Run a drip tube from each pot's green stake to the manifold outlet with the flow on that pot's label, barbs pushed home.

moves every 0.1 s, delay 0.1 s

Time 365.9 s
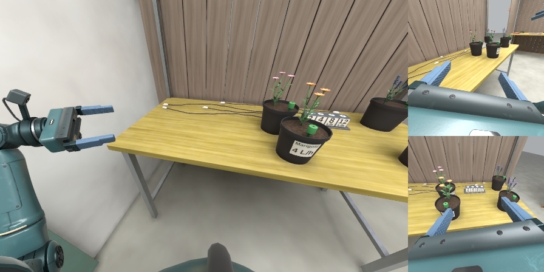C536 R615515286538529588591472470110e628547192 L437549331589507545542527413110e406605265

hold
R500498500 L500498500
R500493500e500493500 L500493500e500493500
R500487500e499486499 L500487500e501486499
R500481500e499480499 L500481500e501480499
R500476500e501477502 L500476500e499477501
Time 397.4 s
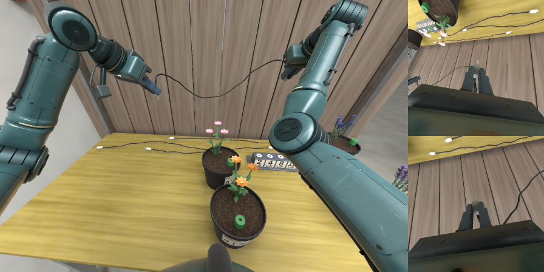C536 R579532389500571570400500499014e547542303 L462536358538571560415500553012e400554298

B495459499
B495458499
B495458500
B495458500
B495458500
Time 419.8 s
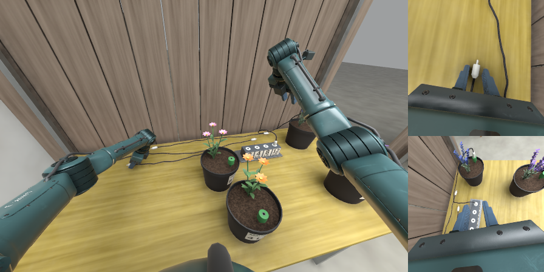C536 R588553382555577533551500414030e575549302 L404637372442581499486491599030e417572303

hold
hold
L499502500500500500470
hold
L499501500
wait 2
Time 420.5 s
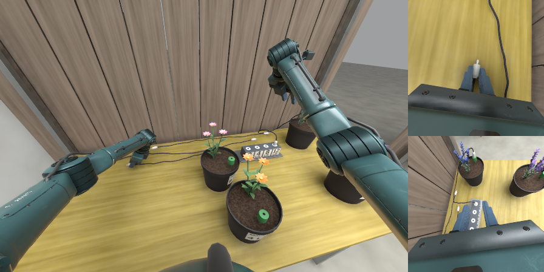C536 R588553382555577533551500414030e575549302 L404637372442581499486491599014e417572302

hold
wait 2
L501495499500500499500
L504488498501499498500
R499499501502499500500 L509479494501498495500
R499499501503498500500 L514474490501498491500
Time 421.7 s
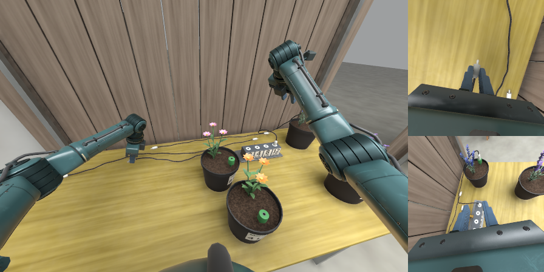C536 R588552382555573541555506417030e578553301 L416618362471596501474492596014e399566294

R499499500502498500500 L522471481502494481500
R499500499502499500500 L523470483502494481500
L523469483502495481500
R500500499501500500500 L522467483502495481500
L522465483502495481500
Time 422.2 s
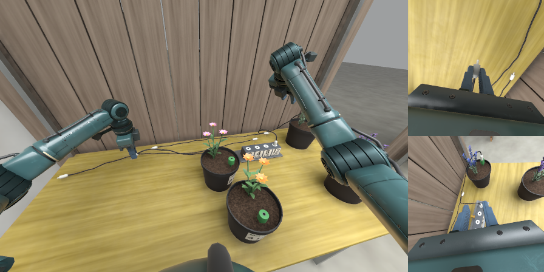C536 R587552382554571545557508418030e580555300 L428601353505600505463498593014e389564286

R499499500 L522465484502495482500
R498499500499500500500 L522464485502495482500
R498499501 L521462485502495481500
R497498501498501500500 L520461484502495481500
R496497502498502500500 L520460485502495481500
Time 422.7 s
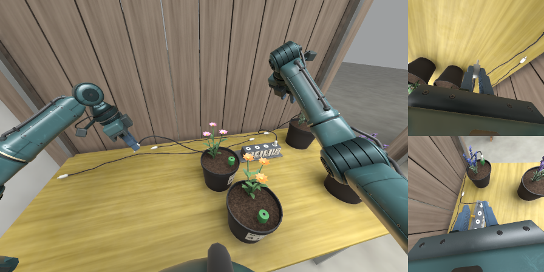C536 R586551382554572543556507418030e578554301 L439581344537592511455508589014e384562280

R496497502497502500500 L520459485502495481500e490492489
R496496504497502501500 L519458486502495482500e490494488
R495495505496502501500 L518457486503495482500e491495488
R493494506496502501500 L516460486502496482500
R493495505496502500500 L514463488502496484500
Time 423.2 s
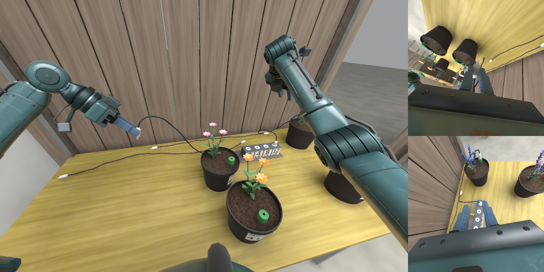C536 R584549385555575536553502415030e572546303 L449559337564574520451519585014e379560274

R495495504497502500500 L511471491501497488500
R497497503 L507481494501498492500
L503491498
hold
R500500500500501500500 L500500500
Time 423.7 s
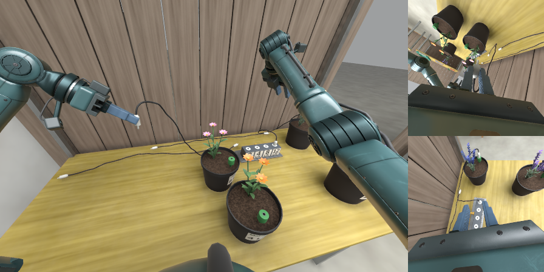C536 R582548386555576533552500414030e568541304 L452550334572565523451524584014e378559272

R500500500
R500499500500500500500 L500500500
hold
hold
hold
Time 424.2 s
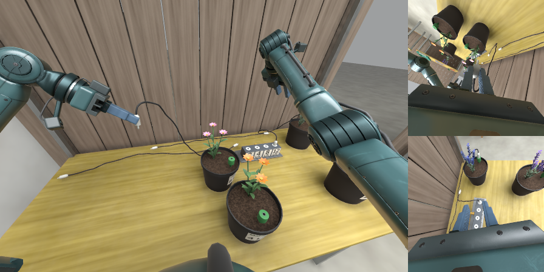C536 R582548386555577533551500414030e568541303 L452550334572565523451524584014e378559272

hold
B500503502
B500507505
B500513509
L498500500500500499500 B499518513
L499500500 B499522516
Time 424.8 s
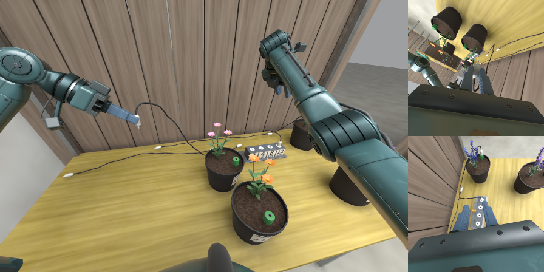C536 R582548386555577533551500414030e567541303 L452550334572565523451524584014e378559272

B499526519
B499530522
B498533524
B498535526
B498536527
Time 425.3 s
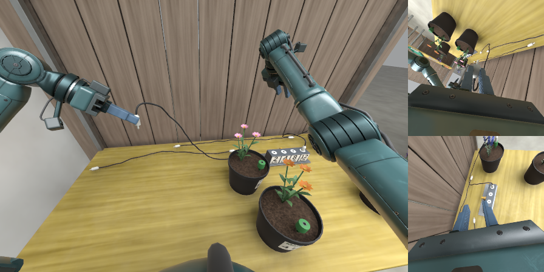C536 R582548386555577533551500414030e568541304 L452550334572565523451524584014e378559272

B498537527
B498537527
B498536526
B498535525
B498532524
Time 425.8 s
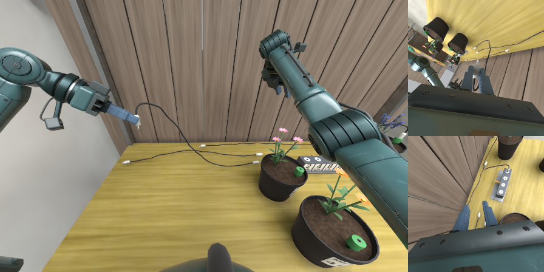C536 R582548386555576533551500414030e568541303 L452550334572565523451524584014e378559272

B499529522
B499526519
B499522516
B499517512
B500512509
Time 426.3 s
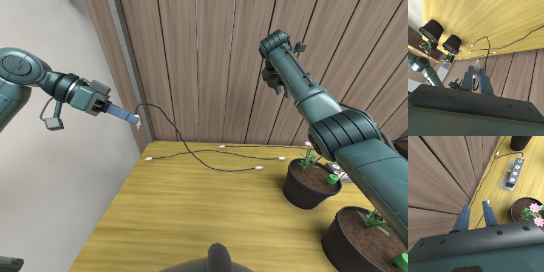C536 R582548386556576533551500414030e568541304 L452550334573565523451525584014e378559272

B500507505
hold
hold
hold
hold
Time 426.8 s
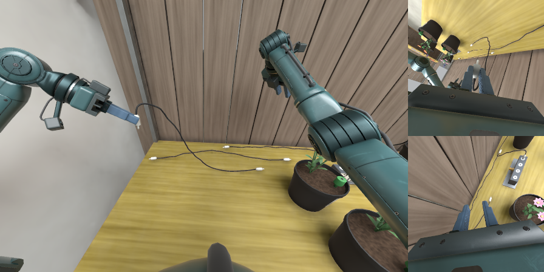C536 R582548386555577533551500414030e567541304 L452550334572565523451524584014e378559272

hold
hold
hold
R499506498501500500500
R497515496
R496527493503501501500
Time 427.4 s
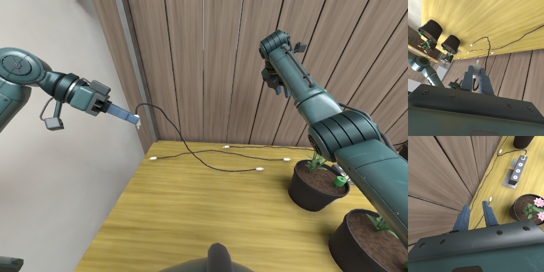C536 R582549385555576534551501414030e569545303 L452550334572565523451524584014e378559272

R493537490504501501500
R492545488504502501500
R491548488504503501500
R490550487503504501500
R490550487503505501500
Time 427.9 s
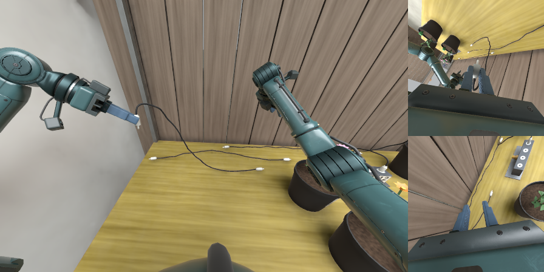C536 R578571379556574537548508413030e575568299 L452550334572565523451525584014e378559272

R490550487502507501500
R490550488500508502500
R489551488498509502500
R489551487497510503500
R488550487496511503500
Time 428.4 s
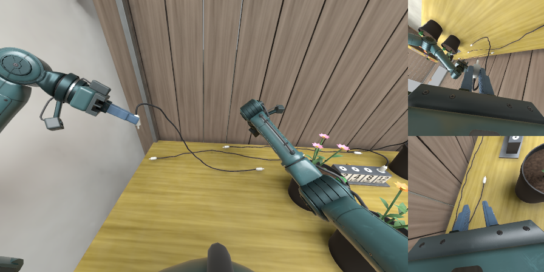C536 R572598372559576529535509407030e571582293 L452550334572565523451524584014e378559272

R489549487495511504500
R489547487494511504500
R490543488494510503500
R492531491496507503500
R495520494497504502500
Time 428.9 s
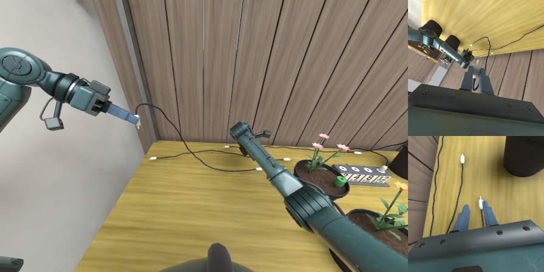C536 R567623366558581510515501401030e563587291 L452550334572565523451524584014e378559272

R498509497
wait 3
R500500500
hold
hold
R506507501500504500500
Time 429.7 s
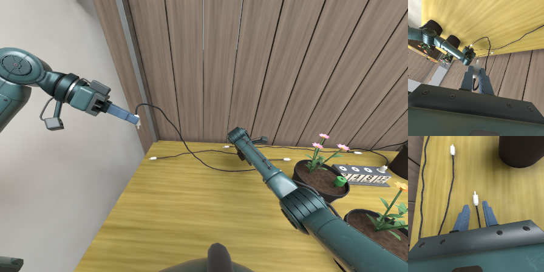C536 R566627364557582508513500401030e562587291 L452550334572565523451524584014e378559272

R511516503500506501500
R514522504500506501500
R514524503500505500500
R509519502500503500500
R503512501
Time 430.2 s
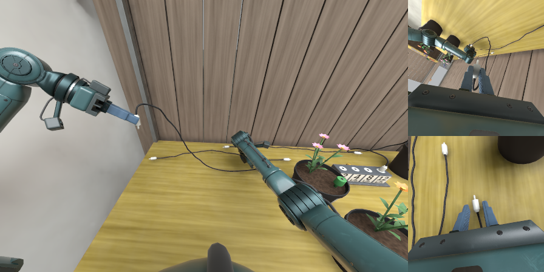C536 R572636366557582502504500400030e560585293 L452550334572565523451524584014e378559272

R500505500
hold
R500502500
hold
hold
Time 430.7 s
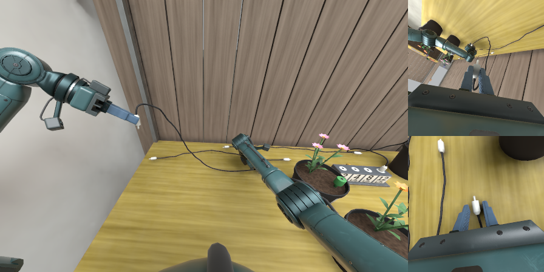C536 R572638366557582502504500400030e559584293 L452550334572565523451524584014e378559272

R500502500500500500470
R500501500
hold
hold
hold
hold
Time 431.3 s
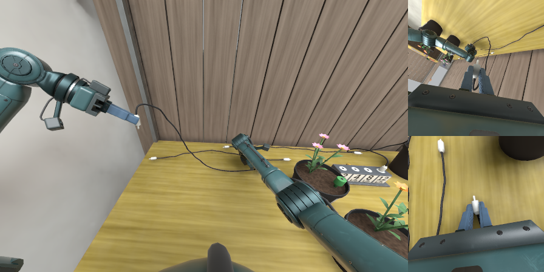C536 R572638366557582502504500400014e559584293 L452550334572565523451524584014e378559272

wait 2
R499495500501501501500 L500500501
R498488500502502502500 L500500502500499500500
R496480500503504504500 L500499504500497501500
R496476499505506506500 L501498507500494501500
R496475500508509508500 L501498511501492501500
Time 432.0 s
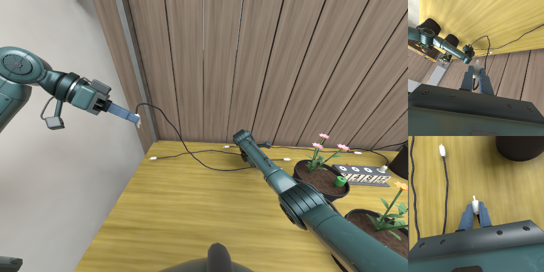C536 R571630366553585503498505400014e562585292 L452549336571566527447524581014e378559273

R498477500510511510500 L500498514501491502500
R498477502510512511500 L500498515501490502500
R498477503510512511500 L500497515501489502500
R497475504511512510500 L500497515501488502500
R497475505511512510500 L499497515501488502500
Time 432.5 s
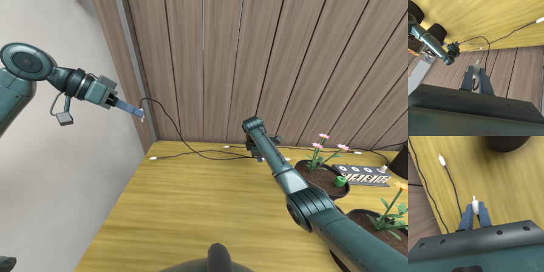C536 R569618367537592511474521406014e566587291 L452548344562567540432521570014e380557277

R497473506511512511500 L499497515500489502500
R497471507511512511500 L498497515500488502500
R497471508511512510500 L498497516501488502500
R497470509510512510500 L498496515501488502500
R497468510510512510500 L498496515501487502500
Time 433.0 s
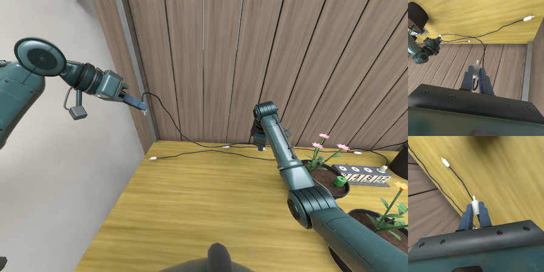C536 R568602371522595523449531420014e566584293 L451546352549569553417517554014e383556282

R497466511511512510500 L497497516501486502500
R497465512511512511500 L497496516501487503500
R497464513510512511500 L496495515501487503500
R497463513510512510500 L496495515501486503500
R497461513510513510500 L495496515501485502500
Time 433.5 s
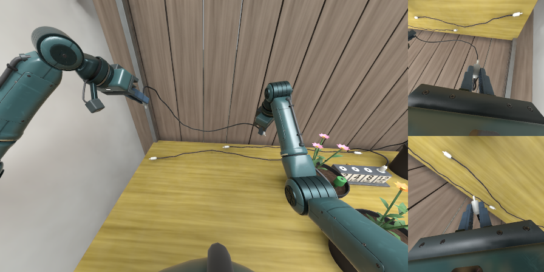C536 R566583377511592537426533441014e564577297 L450544360530570564406512531014e388553288

R498459514510513511500 L495495514501485502500
R498459514510512511500 L495495514501485503500
R498457514510512510500 L495495514501485503500
R498456514510513511500 L495495513501485503500
R498454514510513511500 L494494513501485503500
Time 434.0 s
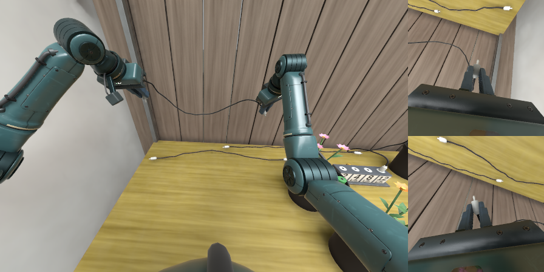C536 R565561385503585552409524466014e561564301 L447541368508570571400507504014e394549294

R499453513510512511500 L494494512501484503500
R499451513510512511500 L495494511501484503500
R499451513510512512500 L495494511501484503500
R499453511509511511500 L495494510501485503500
R500457510508510510500 L495494508501487503500
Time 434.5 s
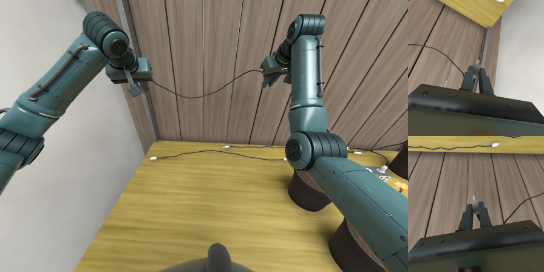C536 R564535392499575566401508490014e559548304 L444538374483569570403502475014e403544301

R500467507507508508500 L496496506500490502500
R500478504505505505500 L497497504500493501500
R500490502502503502500
hold
hold
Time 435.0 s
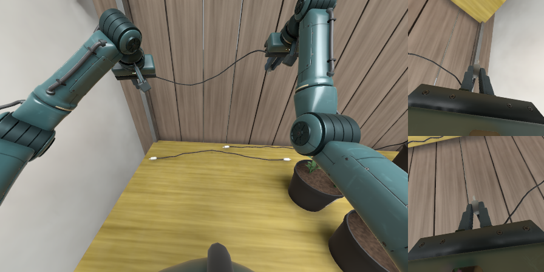C536 R564525394500571571400500500014e558540304 L443537376474569568406500465014e406542303

hold
R500500500
hold
hold
hold
